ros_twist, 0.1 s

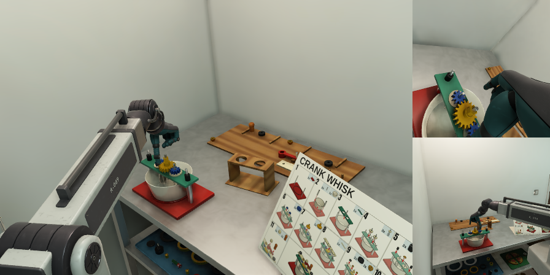R 491 464 1035, 0 0 -100, 74 67 0, 64, tips 15 -9 122, 16 103 119, 7 36 87, -9 31 78, -18 32 70. Base. Camera 49 -659 1701, 42 78 -47, 84 -52 -11

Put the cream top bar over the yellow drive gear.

twist: {linear: {x: 0.084, y: -0.074, z: 0.004}, angular: {x: -0.01, y: -0.01, z: -0.09}}
gripper: {position: 0.061}
thumb: {thumb_x: 0.000, thumb_y: 0.027, thumb_z: 0.001}
index: {index_x: -0.005, index_y: -0.022, index_z: 0.004}
middle: {middle_x: 0.000, middle_y: 0.000, middle_z: 0.000}
ring: {ring_x: 0.000, ring_y: 0.000, ring_z: 0.000}
little: {little_x: 0.000, little_y: 0.000, little_z: 0.000}
cmd_vel: {linear: {x: 0.000, y: 0.000}, angular: {z: 0.00}}
